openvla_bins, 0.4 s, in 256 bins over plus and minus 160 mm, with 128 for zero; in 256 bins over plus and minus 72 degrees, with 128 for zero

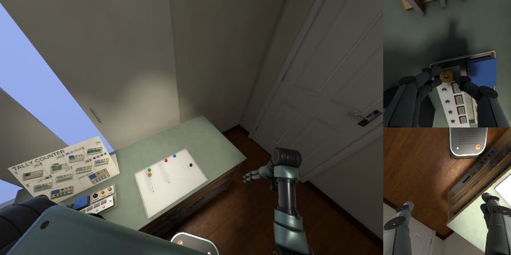R 346 275 640, 0 70 72, -97 -17 16, 126, tips 0 -75 146, 12 74 147, -12 74 147. L -642 486 686, 0 70 72, -21 -70 68, 19, tips 0 19 145, 12 -18 146, -12 -16 147. Base. Head 14 46. Camera 1664, 0 -69 -72

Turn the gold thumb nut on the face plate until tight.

128 128 128 128 128 128 255 128 128 128 128 128 128 128 128 128 128 129 129 128 142 142 0 128 110 119 128 142 122 128 141 121 128 128 128 128 128
